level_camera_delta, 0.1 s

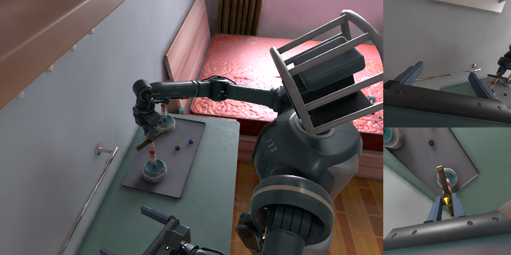R -169 736 764, 0 100 -1, 73 -1 -68, 23. L -134 532 262, -86 14 49, 51 16 85, 110. Base. Camera 1769, 0 68 74, 100 0 0

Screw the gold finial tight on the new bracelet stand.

R500500501500500499477 L500500500 B500500500
